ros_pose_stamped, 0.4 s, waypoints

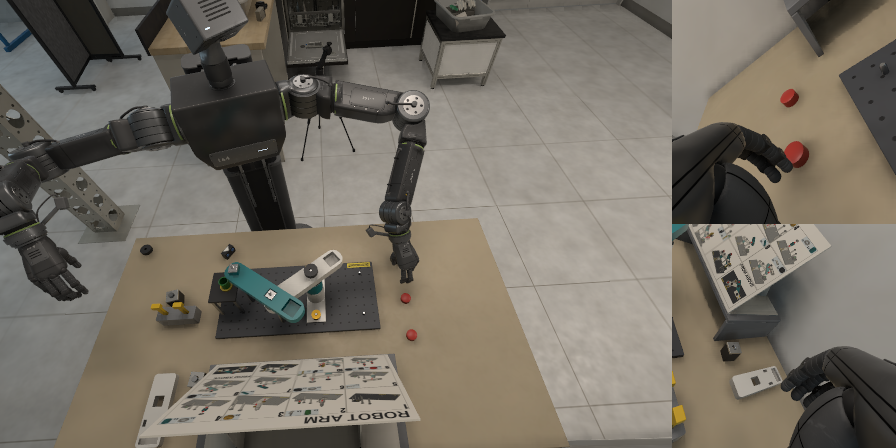R 401 -420 289, 0 0 -100, 97 26 0, 68, tips 13 -1 104, 17 79 105, 3 80 105, -11 80 102, -23 78 91. L 523 346 41, 0 0 -100, -100 -5 0, 51, tips 13 -8 105, 20 -71 105, 5 -71 105, -8 -34 55, -18 -33 50. Base. Camera 881 47 899, -56 16 -81, 32 95 -3
right_pose: {position: {x: 0.4009, y: -0.4198, z: 0.2889}, orientation: {x: -0.608, y: -0.794, z: 0.001, w: 0.000}}
right_gripper: {position: 0.0677}
right_thumb: {thumb_x: 0.0128, thumb_y: -0.0007, thumb_z: 0.1044}
right_index: {index_x: 0.0171, index_y: 0.0794, index_z: 0.1051}
right_middle: {middle_x: 0.0033, middle_y: 0.0797, middle_z: 0.1052}
right_ring: {ring_x: -0.0106, ring_y: 0.0800, ring_z: 0.1024}
right_little: {little_x: -0.0228, little_y: 0.0781, little_z: 0.0905}
left_pose: {position: {x: 0.5226, y: 0.3462, z: 0.0408}, orientation: {x: 0.725, y: -0.689, z: -0.001, w: 0.002}}
left_gripper: {position: 0.0505}
left_thumb: {thumb_x: 0.0127, thumb_y: -0.0078, thumb_z: 0.1047}
left_index: {index_x: 0.0199, index_y: -0.0711, index_z: 0.1055}
left_middle: {middle_x: 0.0051, middle_y: -0.0709, middle_z: 0.1052}
left_ring: {ring_x: -0.0083, ring_y: -0.0336, ring_z: 0.0551}
left_little: {little_x: -0.0180, little_y: -0.0332, little_z: 0.0500}
base: {forward: 0.0000, left: 0.0000, turn_left: 0.000}

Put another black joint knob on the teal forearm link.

right_pose: {position: {x: 0.4016, y: -0.4206, z: 0.2884}, orientation: {x: -0.608, y: -0.794, z: 0.001, w: 0.000}}
right_gripper: {position: 0.0680}
right_thumb: {thumb_x: 0.0130, thumb_y: -0.0008, thumb_z: 0.1044}
right_index: {index_x: 0.0171, index_y: 0.0795, index_z: 0.1050}
right_middle: {middle_x: 0.0033, middle_y: 0.0790, middle_z: 0.1052}
right_ring: {ring_x: -0.0106, ring_y: 0.0797, ring_z: 0.1022}
right_little: {little_x: -0.0234, little_y: 0.0814, little_z: 0.0890}
left_pose: {position: {x: 0.5232, y: 0.3457, z: 0.0406}, orientation: {x: 0.725, y: -0.689, z: -0.001, w: 0.003}}
left_gripper: {position: 0.0506}
left_thumb: {thumb_x: 0.0125, thumb_y: -0.0079, thumb_z: 0.1046}
left_index: {index_x: 0.0199, index_y: -0.0718, index_z: 0.1054}
left_middle: {middle_x: 0.0053, middle_y: -0.0714, middle_z: 0.1049}
left_little: {little_x: -0.0178, little_y: -0.0332, little_z: 0.0501}
base: {forward: 0.0254, left: -0.0740, turn_left: 0.192}
